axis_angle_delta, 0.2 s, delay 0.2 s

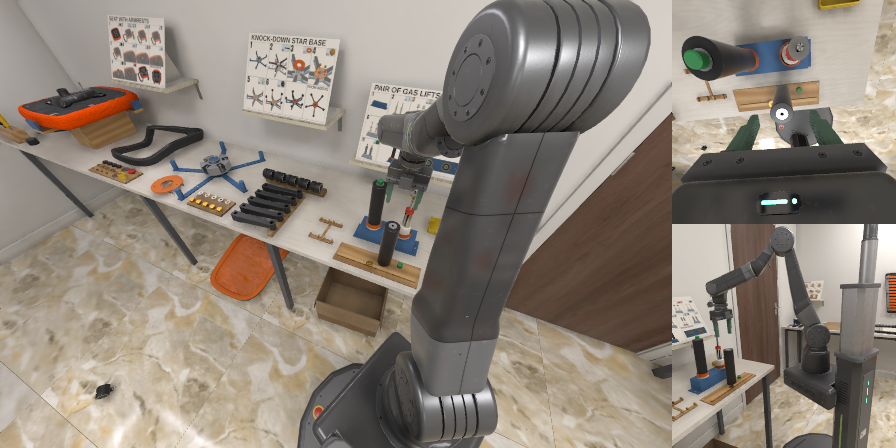R 402 326 282, 0 0 -100, 38 -93 0, 72. Base. Camera -115 61 744, 47 51 -72, 73 -68 0

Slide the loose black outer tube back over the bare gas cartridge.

position: -2.7 -0.3 -5.4; rotation: -0.08 1.00 0.02 0.3
base: 0.0 0.0 0.0
